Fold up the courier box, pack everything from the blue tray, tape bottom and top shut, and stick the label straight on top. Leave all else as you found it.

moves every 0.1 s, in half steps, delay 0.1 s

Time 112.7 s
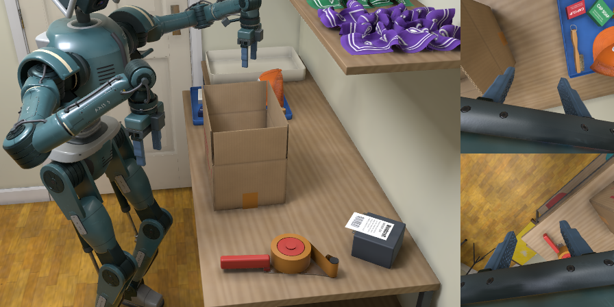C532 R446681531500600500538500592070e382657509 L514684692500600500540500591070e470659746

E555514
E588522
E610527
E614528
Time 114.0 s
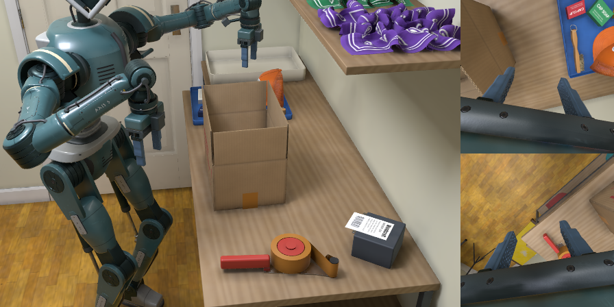C532 R446681531500600500538500592070e382658509 L514684692500600500540500591070e470659746

L459546573500528500500
L448558593500534500500
L450556591500534500500
L452556589500534500500
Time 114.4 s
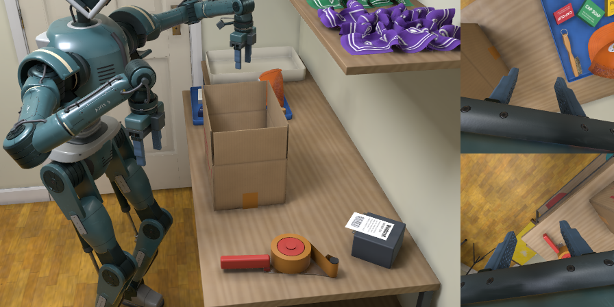C532 R446681532500600500538500592070e382658509 L508691704500600500554500584059e457656756

L452556589500536502500
L450556591500536502500
L450556591500534500500e410456518
L452556589500534500500
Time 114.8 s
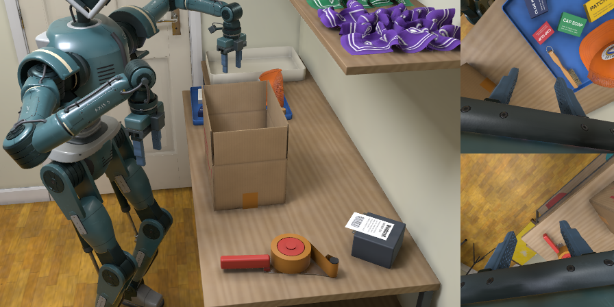C532 R446681531500600500538500592070e382658509 L496705725500600500575500566059e431643766

L452554589500536500500
L452556591500536502500
L452556591500534500500
L452556589500534500500
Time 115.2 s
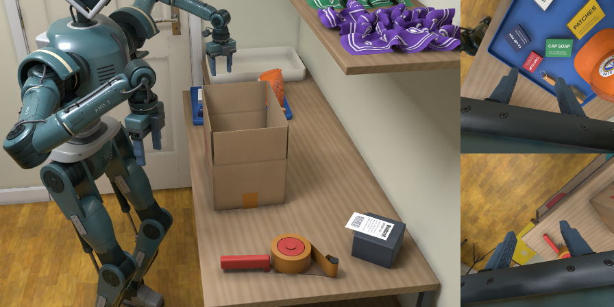C532 R446681531500600500538500592070e382658509 L487716742500600500588500548059e421637767

L452554589500536500500e460494499
L452556589500536502500
L452556589500534500500
L450556591500534500500
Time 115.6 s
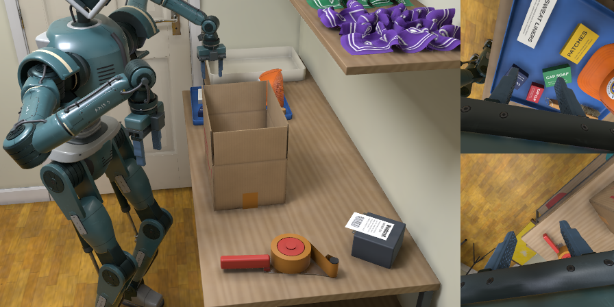C532 R446681531500600500538500592070e382658509 L477728760500600500597500524059e412635766

L454552585500534500500
L471532555500522500500
hold
L500500500
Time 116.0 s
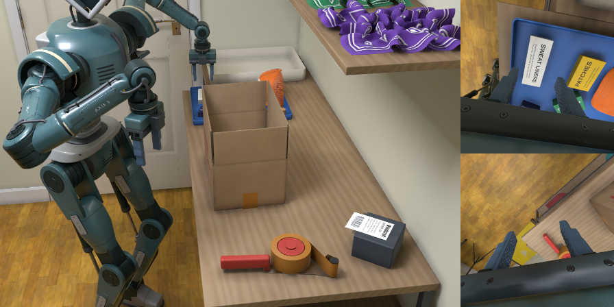C532 R446681532500600500538500592070e382658509 L468738777500600499600500503059e410637766

L502500498502500500500
hold
hold
hold
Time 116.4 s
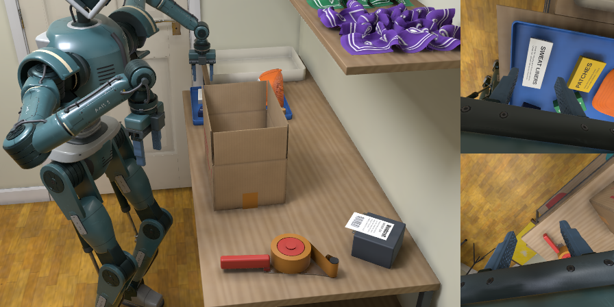C532 R446681531500600500538500592070e382658509 L468738777500600500600500503059e410637766

hold
hold
L500498498
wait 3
L500528496
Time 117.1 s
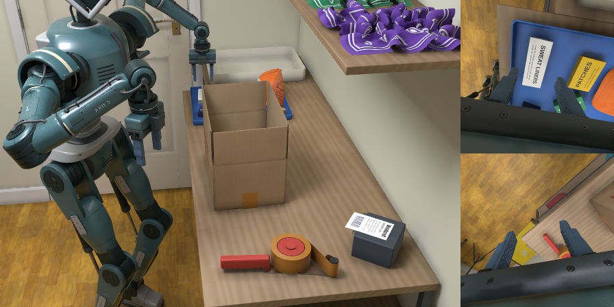C532 R446681531500600500538500592070e382658509 L468738776500600500600500503059e410637766

L498556490
L498566488
L500556492
L500548496e524522504
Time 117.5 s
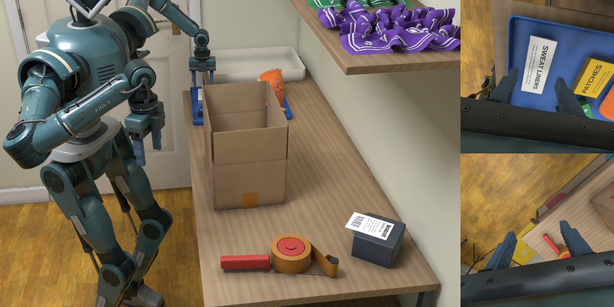C532 R446681532500600500538500592070e382658509 L468748775500600500600500503059e416641767

L500542500e522526504
L500528502
hold
hold
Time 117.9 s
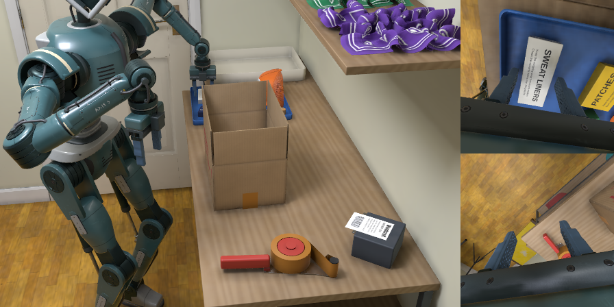C532 R446681532500600500538500592070e382657509 L468755774500600500600500503059e419644768

hold
hold
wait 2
L498500500
hold
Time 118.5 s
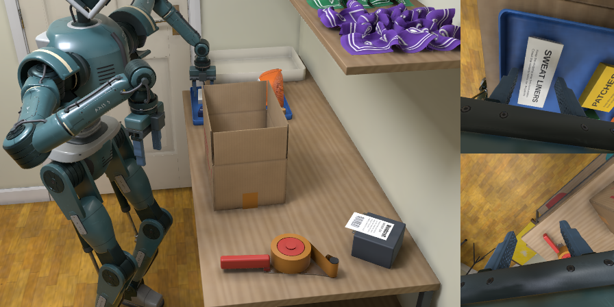C532 R446681531500600500538500592070e382658509 L468755774500600500600500503059e419644768

hold
hold
L500500500500500500497
hold
L500500500500500500497
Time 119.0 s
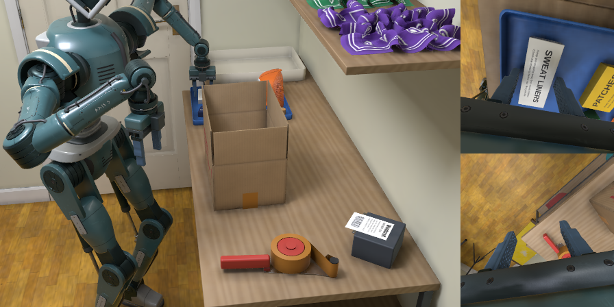C532 R446681531500600500538500592070e382657509 L468755774500600500600500503056e419644768

hold
L500500500500500500497
hold
L500500500500500500497
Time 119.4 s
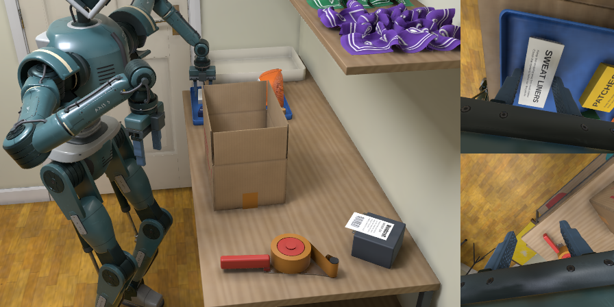C532 R446681531500600500538500592070e382657509 L468755774500600500600500503050e419644768

hold
L500500500500500500497
hold
L500500500500500500497
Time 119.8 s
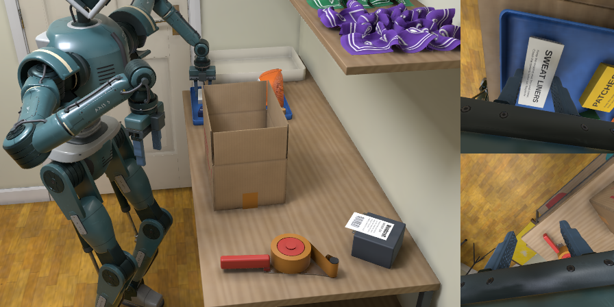C532 R446681531500600500538500592070e382657509 L468755774500600500600500503044e419644768

hold
L500500500500500500497
L500500500500500500497
hold
L500500500500500500497
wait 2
L504450494
L510404480
L521404444
L536436407500498500500
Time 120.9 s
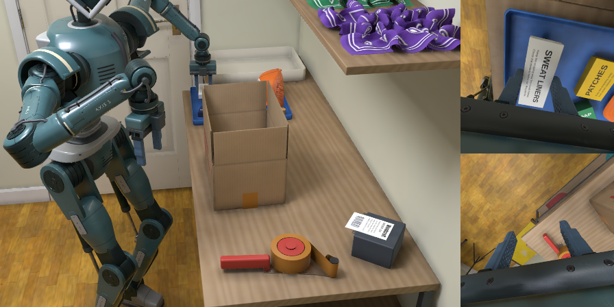C532 R446681532500600500538500592070e382657509 L469746773500600500600500503044e414640767

L546456385
L548462377
L548464373500498500500e548524503
L548466375500496500500e556534503
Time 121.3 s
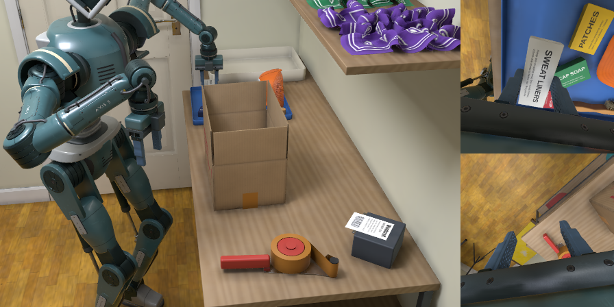C532 R446681531500600500538500592070e382657509 L477734751500600500600500504044e417637767

L550464375
L548464377498498500500
L548458381498498500500
L548448389500496500500
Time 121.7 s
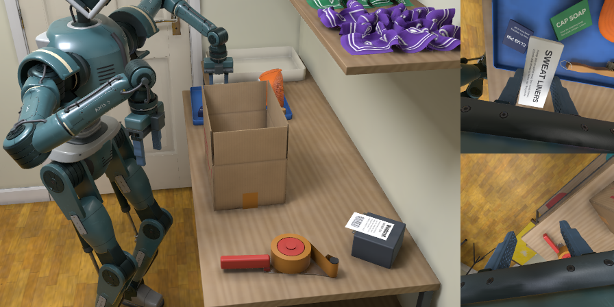C532 R446681531500600500538500592070e382658509 L487726725500600501600500506044e431645766

L550432403504496500500
L550418417506498500500
L549402429508498502500
L549392439510496502500
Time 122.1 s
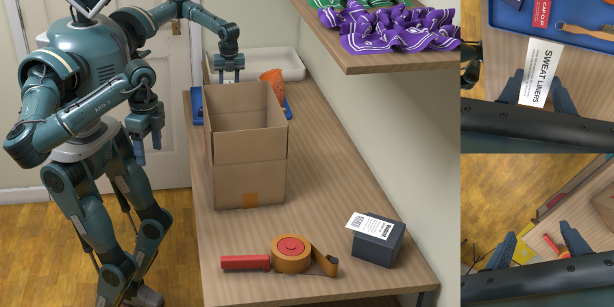C532 R446681531500600500538500592070e382658509 L497713704500600503600500508044e450654761

L547388443512496502500e595506434
L547392441512498502500
Re502500500 L539408429510498502500e585468418
L530430417510498502500e568442417
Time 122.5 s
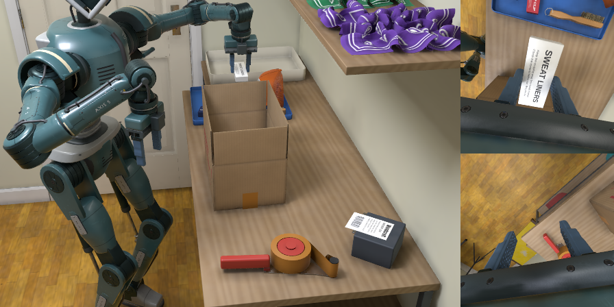C532 R446681531500600500538500592070e382658509 L508687690498599512599501510044e474654742

L520454402510498500500e560424411
L510474384510498500500e552424403
L502492372508498500500e544424391
L500500366508498500500e534424379
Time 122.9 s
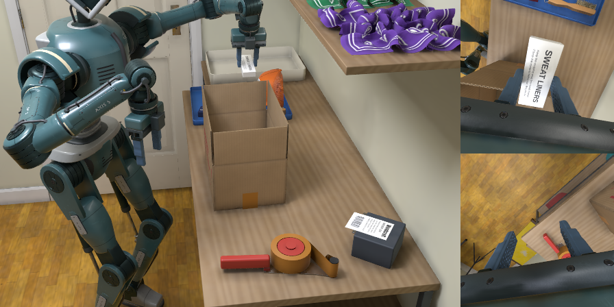C532 R446681532500600500538500592070e382658509 L512678672497598518599501512044e483642728

L502514368506498500500e522434378
L504528374504498500500e518464378
L506552382494498500500e518504396
L508572388486500500500
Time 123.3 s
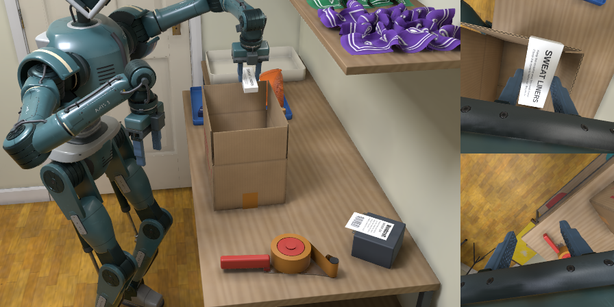C532 R446681531500600500538500592070e382657509 L513681642497597523599500514044e490630697

L512590394482500498500
L512598396482500498500
L514602398480500498500
L514602400480500496500
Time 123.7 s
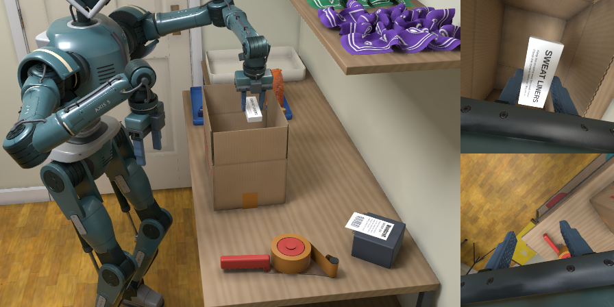C532 R446681532500600500538500592070e382657509 L515697622498599514599500515044e492638685

L512608410482500496500
L509614424484500498500
L505624448488500500500
L503630468
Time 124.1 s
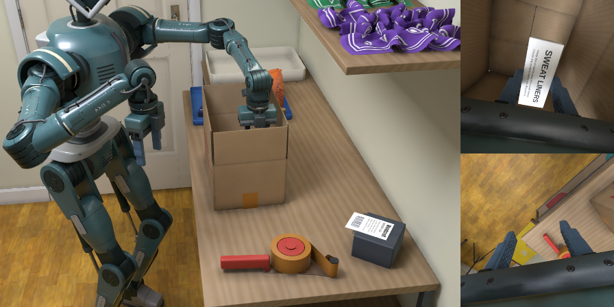C532 R446681531500600500538500592070e382657509 L518718603500600503599500515044e491652670

L502638484e479576460
L498638494
L498612500
L498576502
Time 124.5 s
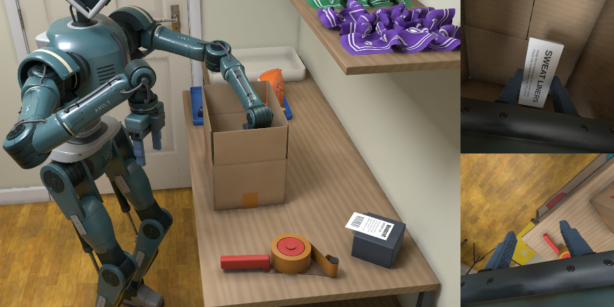C532 R446681531500600500538500592070e382658509 L519745598500600500599500515044e486668662

L500538502
hold
L498516502
hold
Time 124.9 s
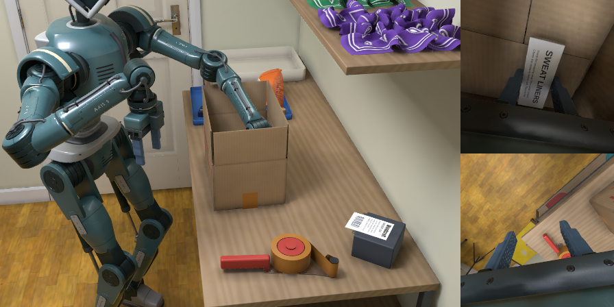C532 R446680532500600500538500592070e382658509 L519753598500600500599500515044e484674659

L498514502500500500510
hold
hold
hold
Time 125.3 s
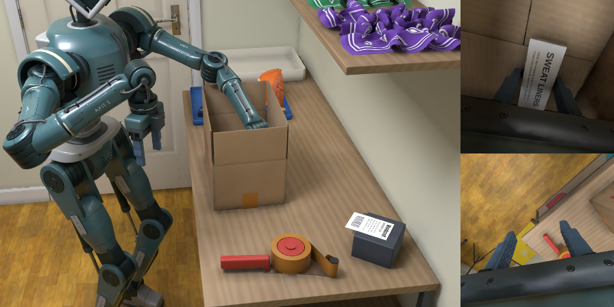C532 R446681531500600500538500592070e382658509 L519755598500600500599500515054e484675660

hold
hold
L500494500
L502450500
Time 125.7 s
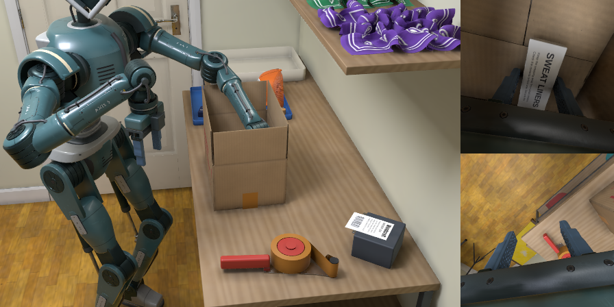C532 R446681531500600500538500592070e382658509 L519755598500600500599500515054e484674660

L502398500e526436526
L502368504e529418533
L500366510e523418536
L498372524
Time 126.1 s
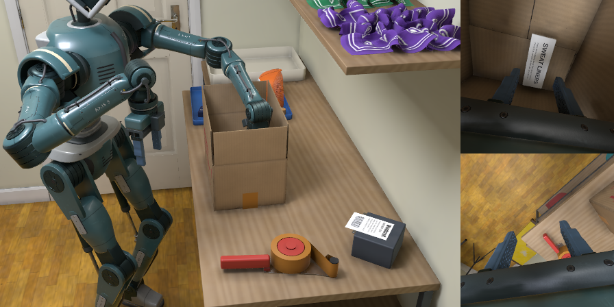C532 R446681531500600500538500592070e381657509 L519731599501600500599499515054e489660666

L495382540
L491394566
L490404586e512440596
L488408598
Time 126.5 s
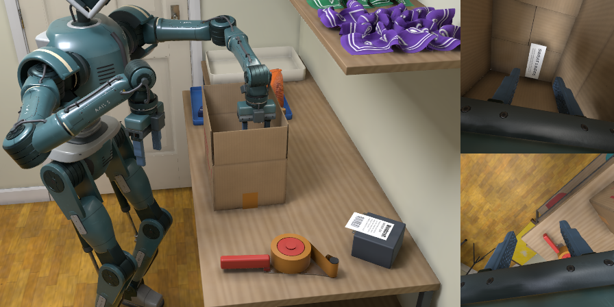C532 R446681531500600500538500592070e382658509 L517708612501600499599500515054e493646683

L486412600
L486416604
L488422606
L492436612502488500500e474472600
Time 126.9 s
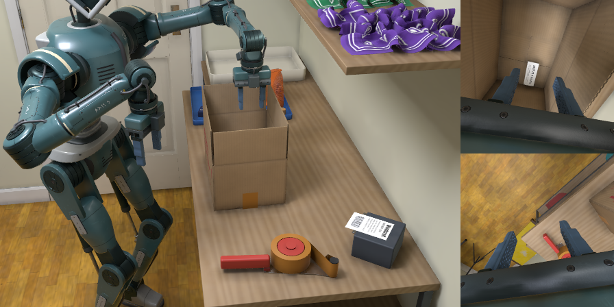C532 R446681531500600500538500592070e382658509 L514692630500600499599500515054e492639699

L494452618502474500500e466480603
L496472626502458502500e460496607
L500488632502448502500e454512607
L502500636502444500500e446520605
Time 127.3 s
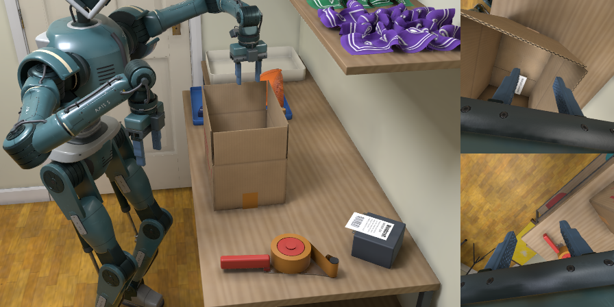C532 R446681531500600500538500592070e382657509 L512683659500600499591500541054e482637727

L500508634502444500500e440526597
L498520622502444500500e440530585
L494538608502444502500
L492560592502444500500
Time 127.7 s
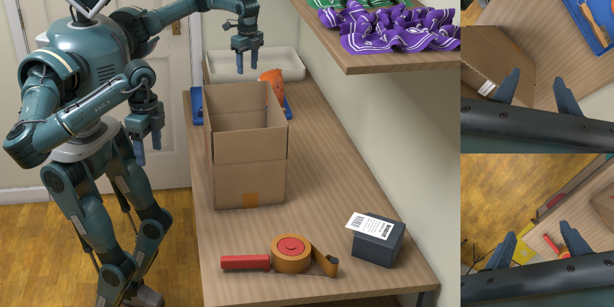C532 R446681531500600500538500592070e382658509 L512686682500600500572500570054e473641742

L489576578502444500500
L487588568502444500500
L487592564500444500500
L485592566500444500500
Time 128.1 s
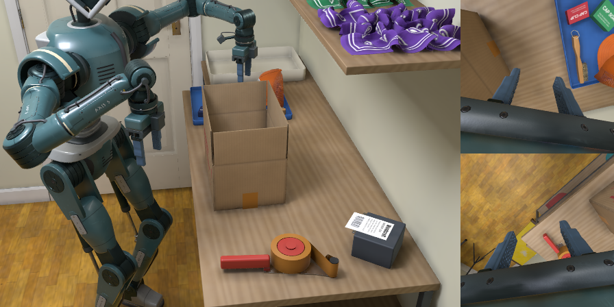C532 R446681531500600500538500592070e382658509 L509703698500600500538500593054e462649753

L485588572500444500500
L483578580502444500500
L482568588502444498500
L478558598502444498500
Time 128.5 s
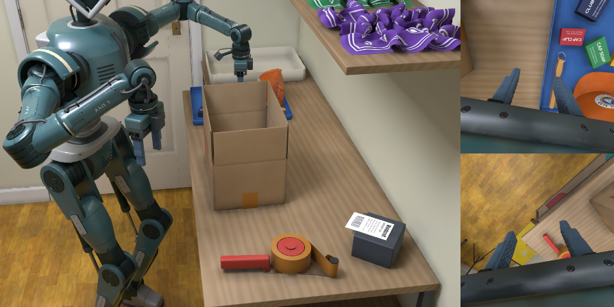C532 R446681531500600500538500592070e382658509 L506721713500600500498500600054e451654760

L476548608500444500500e426518525
L476542612500444500500e430522521
L478542612500444500500
L476542612502444500500
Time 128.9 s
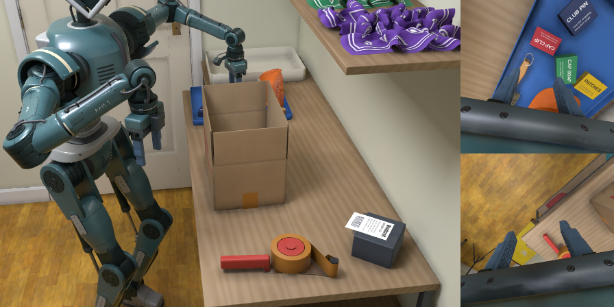C532 R446681531500600500538500592070e382658509 L501732739500600499453501588054e434659766

L476538608502448500500
L485524572502466498500
L495510530500486500500
hold
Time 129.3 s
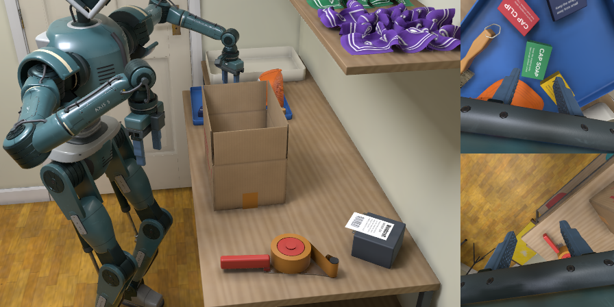C532 R446681532500600500538500592070e382658509 L497738754500600500432500574054e428659767

hold
hold
hold
L500500498
L502500496
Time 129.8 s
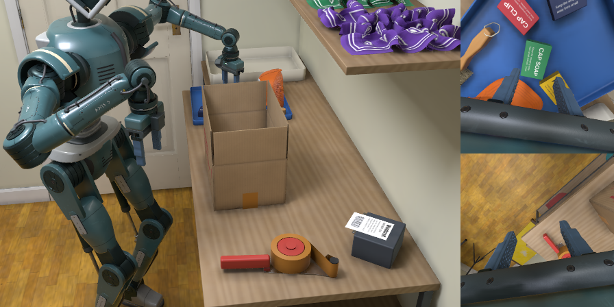C532 R446681531500600500538500592070e382658509 L498738754500600500432500574054e428659767

hold
hold
hold
L500528498500500500510
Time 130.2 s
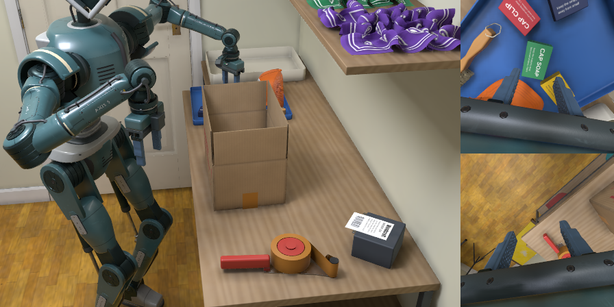C532 R446681531500600500538500592070e382658509 L498738754500600500432500574054e428659767

L500556494
L502564494500502500500
L502556496
L500550496
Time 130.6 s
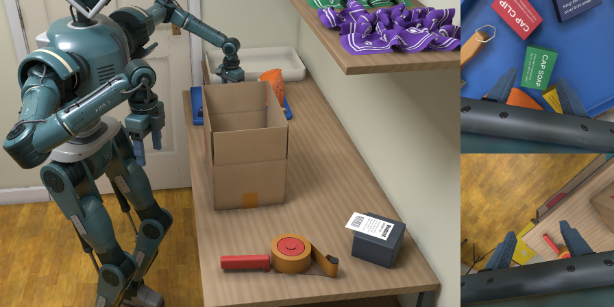C532 R446681531500600500538500592070e382658509 L498749753500600500433500574064e434658766

L498544498
L500526500
hold
L500500500
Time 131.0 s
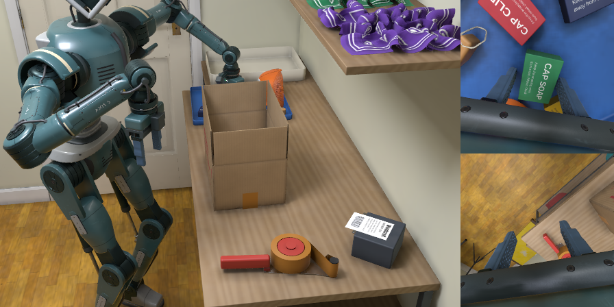C532 R446681531500600500538500592070e382658509 L498755752500600500433500574064e438657765

hold
L500500500500500500497
hold
L500500500500500500497
hold
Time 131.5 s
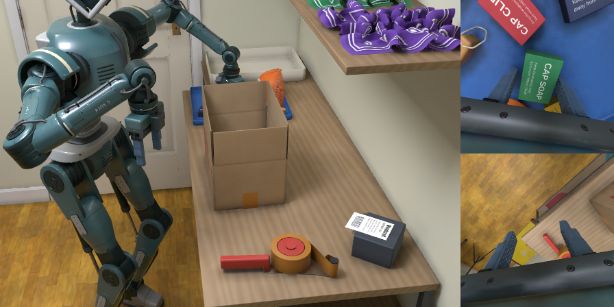C532 R446681531500600500538500592070e382658509 L498755752500600500433500574061e438657765

L500500500500500500497
hold
L500500500500500500497
hold
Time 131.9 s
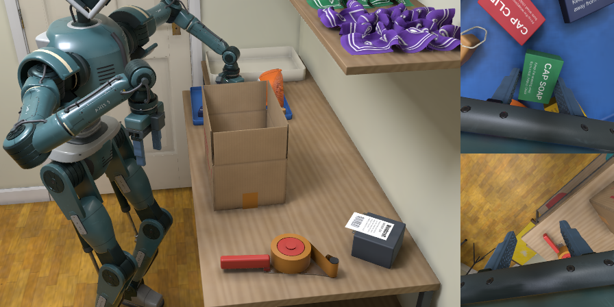C532 R446681531500600500538500592070e382658509 L498755752500600500433500574055e438657765

L500500500500500500497
hold
L500500500500500500497
hold
hold
L500500500500500500497
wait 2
L502448492
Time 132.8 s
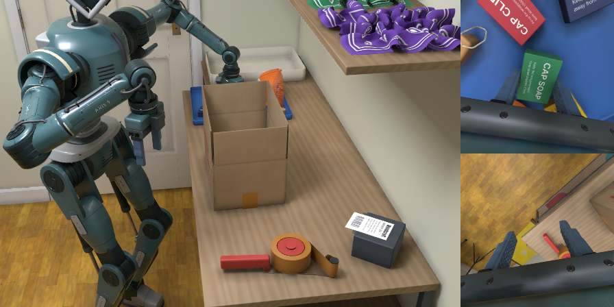C532 R446681531500600500538500592070e382658509 L498755752500600500433500574050e438657765

L506402480500506500500
L511396450500524498500
L517422418500544500500
L524440396500556502500
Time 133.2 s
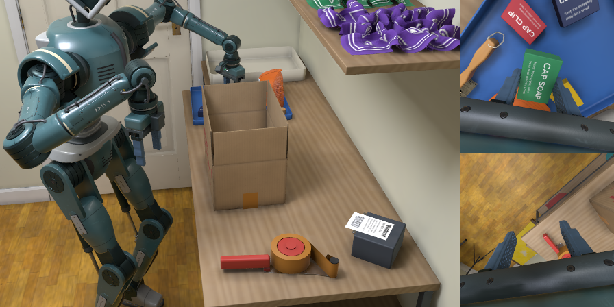C532 R446681532500600500538500592070e382658509 L499741748500600500438500579050e432657767

L526446390500558502500
L524446390500558500500
L522444392498556500500
L520436398500556502500
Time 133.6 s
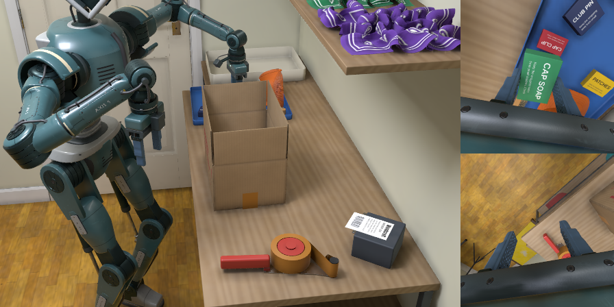C532 R446681531500600500538500592070e382658509 L504727723500600500480500598050e445655763

L518426408502556504500
L519412420504556504500
L515400430506556506500
L515392436508556506500
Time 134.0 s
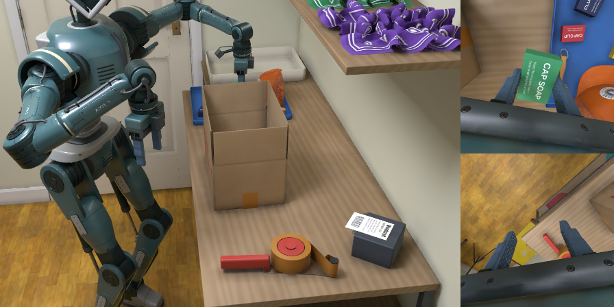C532 R446681531500600500538500592070e382658509 L508713706499600503515498599050e456653757

L513392438510556506500e561462451
L511398434510556506500e561454443
L507404430508556506500e555452441
L497424418508554508500e555454431
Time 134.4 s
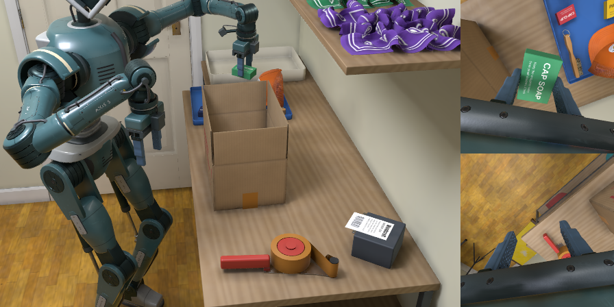C532 R446681531500600500538500592070e382658509 L510691693498599511554492584050e469646747

L488444404506552510500
L476470388506550510500e552462413
L466488379504550510500e546456403
L460500373504550512500e540454393
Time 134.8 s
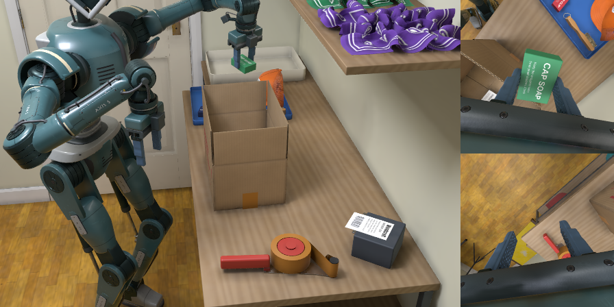C532 R446681531500600500538500592070e382658509 L507678670497598518584493553050e482634726

L460502373504550512500e534458385
L466516375504546510500e528474383
L472532380500540508500e524494388
L482556386492524504500e520518406
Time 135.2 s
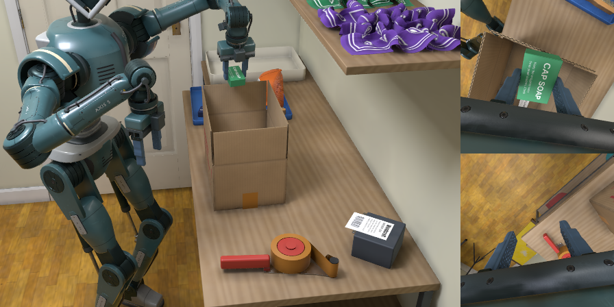C532 R446681531500600500538500592070e382658509 L500679647496597523597498525050e487629708

L490572390486508500500e517532420
L496588396482500498500
L500594398482498496500
L502598398482498496500
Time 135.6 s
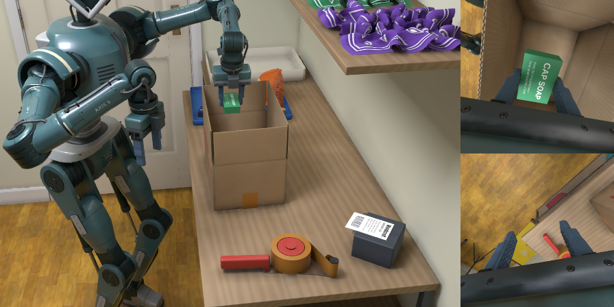C532 R446681531500600500538500592070e382658509 L498695621498599515599500514050e491637685

L500600400482498498500
L500604412482498498500
L503610428484498496500
L503620452
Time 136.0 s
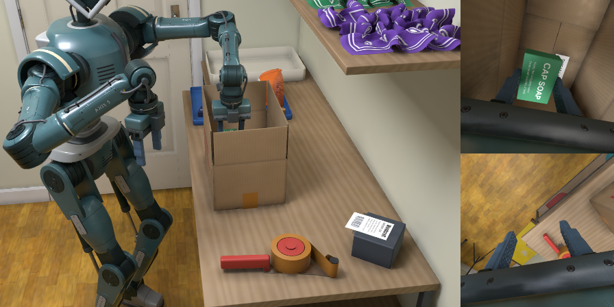C532 R446681531500600500538500592070e382658509 L498713603499600505599501514050e491647674

L501628472
L502634486496498500500e486574474
L502632494e484570478
L502604502
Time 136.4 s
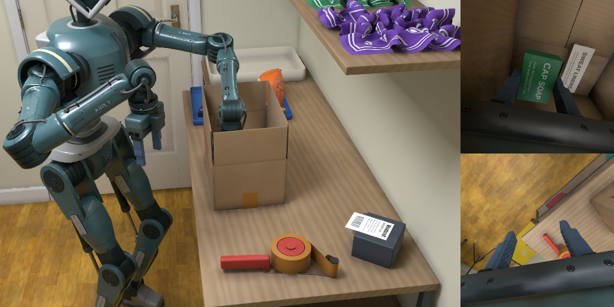C532 R446681531500600500538500592070e382657509 L498739595499600501599500514050e489663666

L502570504
L502532502
hold
hold
